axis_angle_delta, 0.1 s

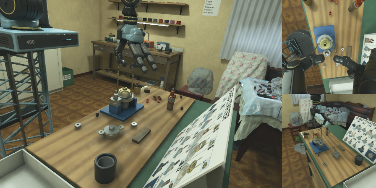R 566 109 240, 4 -2 -100, 96 -28 4, 24, tips 0 -25 158, 30 125 157, 0 23 160, -30 122 160. Base. Camera 913 -564 426, -35 86 -38, 91 41 10

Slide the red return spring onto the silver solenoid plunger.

position: 2.1 6.0 -1.6; rotation: 0.02 -0.02 -1.00 7.2; gripper: 2.4; thumb: 0.0 0.0 0.0; index: 0.0 -0.1 0.1; middle: 0.0 0.0 0.0; ring: 0.0 0.4 -0.4
base: 0.0 0.0 0.0
